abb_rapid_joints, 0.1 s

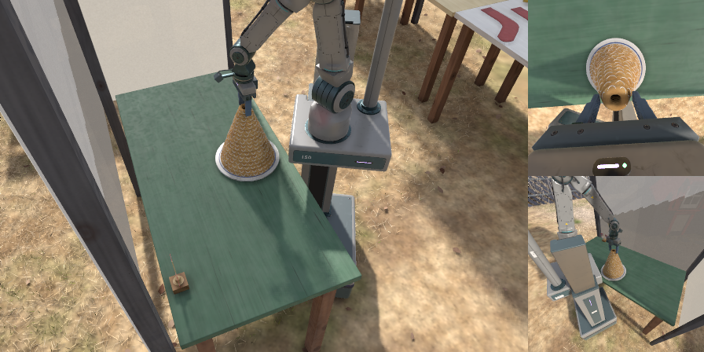R joints 42 7 -54 140 10 36 -43, 43 -303 264, 0 -1 -100, -87 -49 0, 58. Torso joints 582. Base. Camera 1192 -80 1207, -66 -9 -75, -13 99 0
MoveAbsJ [41.8,7.1,-54.1,139.9,10.3,36.0,-43.4], vmax, fine, tool0;
g_MoveTo 58.0;
Set_torso [582.2];
Set_base [0.0,0.0,0.0];

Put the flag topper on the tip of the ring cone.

MoveAbsJ [40.8,6.0,-54.5,139.6,8.7,36.9,-41.5], vmax, fine, tool0;
g_MoveTo 63.1;
